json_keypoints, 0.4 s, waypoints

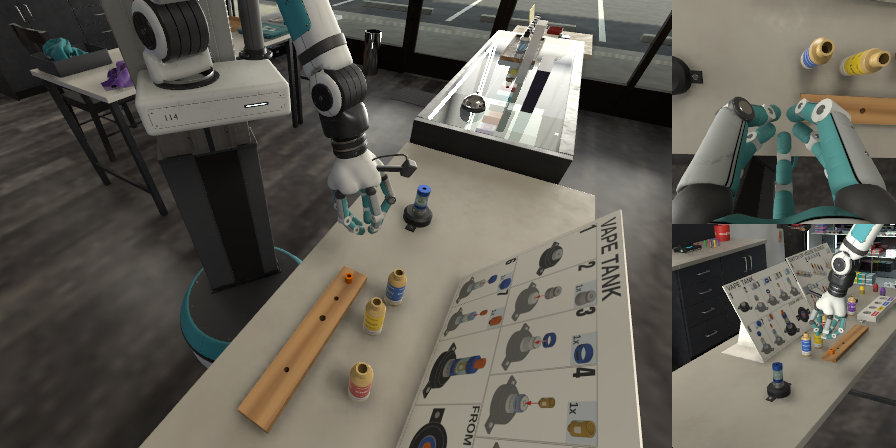R 507 258 1005, 26 15 -95, -21 -96 -21, 22, tips 0 -20 146, 18 -6 145, 11 15 146, -11 15 145, -18 -5 146. Camera 904 21 1434, -67 29 -69, 38 92 1
{"arm": {"points": [475.3, 239.4, 1119.2, 511.0, 277.9, 1009.3, 502.4, 238.1, 1000.5], "thumb": [0.0, -19.6, 145.8], "index": [17.8, -5.6, 145.2], "middle": [10.8, 14.9, 145.7], "ring": [-10.7, 15.0, 145.4], "little": [-17.6, -5.5, 145.5]}}

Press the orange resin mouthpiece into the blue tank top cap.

{"arm": {"points": [497.4, 189.3, 1098.5, 534.7, 225.4, 987.9, 525.3, 181.3, 979.9], "thumb": [0.0, -21.1, 146.4], "index": [20.3, -6.3, 146.3], "middle": [12.2, 17.1, 146.7], "ring": [-12.3, 17.0, 146.4], "little": [-20.3, -6.2, 146.6]}}
